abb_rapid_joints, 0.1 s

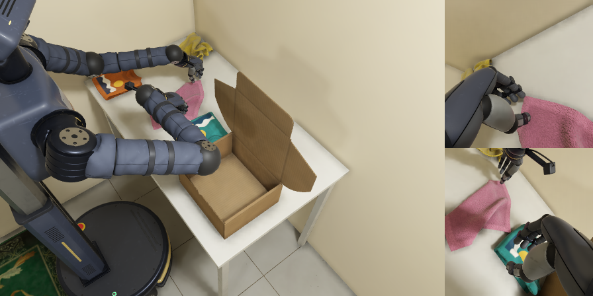R joints 65 22 -93 116 28 -80 78, 437 29 923, 0 0 -100, 94 35 0, 32, tips 15 23 125, 21 70 125, 4 70 125, -12 71 122, -28 73 109. L joints 39 20 -39 67 10 -64 49, 673 234 824, 0 0 -100, -94 -33 0, 27, tips 15 -25 125, 22 -66 127, 4 -67 126, -13 -66 122, -29 -68 110. Torso joints 766. Base. Camera 79 -804 1933, 34 48 -81, 81 -58 0
T_ROB_R: MoveAbsJ [65.0,22.3,-93.3,116.2,27.7,-80.0,78.0], vmax, fine, tool0;
T_ROB_R: g_MoveTo 32.1;
T_ROB_R: Set_thumb [15.3,23.1,124.7];
T_ROB_R: Set_index [20.8,70.1,125.1];
T_ROB_R: Set_middle [3.8,70.1,125.1];
T_ROB_R: Set_ring [-12.3,70.9,121.8];
T_ROB_R: Set_little [-27.6,73.1,109.2];
T_ROB_L: MoveAbsJ [39.2,20.1,-38.7,66.5,9.7,-64.3,49.4], vmax, fine, tool0;
T_ROB_L: g_MoveTo 26.7;
T_ROB_L: Set_thumb [14.5,-25.1,124.8];
T_ROB_L: Set_index [21.5,-66.3,126.7];
T_ROB_L: Set_middle [3.7,-67.2,126.0];
T_ROB_L: Set_ring [-12.8,-66.1,122.3];
T_ROB_L: Set_little [-28.5,-67.7,110.0];
Set_torso [766.1];
Set_base [0.0,0.0,0.0];

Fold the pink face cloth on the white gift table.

T_ROB_R: g_MoveTo 32.3;
T_ROB_R: Set_thumb [15.3,23.2,124.7];
T_ROB_R: Set_index [20.8,70.2,125.0];
T_ROB_R: Set_middle [4.5,70.8,124.6];
T_ROB_R: Set_ring [-12.7,70.3,121.2];
T_ROB_R: Set_little [-27.1,72.5,108.7];
T_ROB_L: MoveAbsJ [38.9,19.6,-38.7,66.8,8.8,-65.0,50.6], vmax, fine, tool0;
T_ROB_L: g_MoveTo 37.9;
T_ROB_L: Set_thumb [14.6,-20.3,124.7];
T_ROB_L: Set_index [20.6,-73.7,125.1];
T_ROB_L: Set_middle [3.7,-72.4,125.1];
T_ROB_L: Set_ring [-12.8,-73.3,121.3];
T_ROB_L: Set_little [-27.5,-74.7,109.0];
